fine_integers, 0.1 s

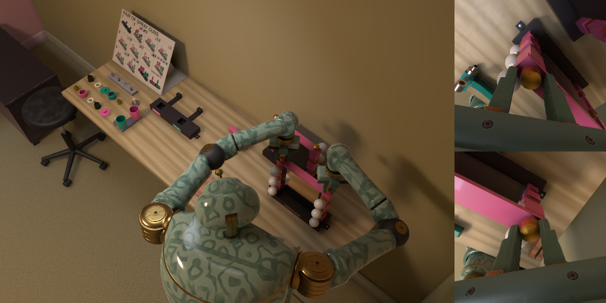R 473 -227 266, 1 0 -100, 31 -95 0, 24. L 558 -26 264, 0 -1 -100, 18 -98 1, 34. Base. Camera -410 -199 1641, 54 23 -81, 34 -94 -3
47311,-22741,26638,-30996,-4879,-97,2369,55840,-2604,26362,31210,2903,46,3355,0,0,0

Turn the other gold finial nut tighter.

47238,-22724,26586,-31280,2641,-89,0,55879,-2633,26415,29671,10173,48,3355,0,-2,2
